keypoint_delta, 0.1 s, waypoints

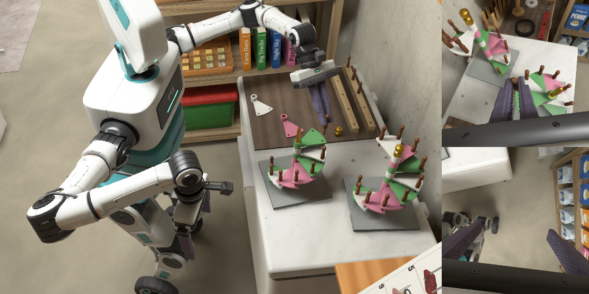R -119 994 580, 0 100 0, -26 0 -97, 128. L 254 978 934, 26 79 -56, -89 -2 -45, 11. Base. Camera 1248, -5 76 65, 100 6 0

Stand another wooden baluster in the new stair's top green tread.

R500500500 L497516498506499501498499498 B500500500
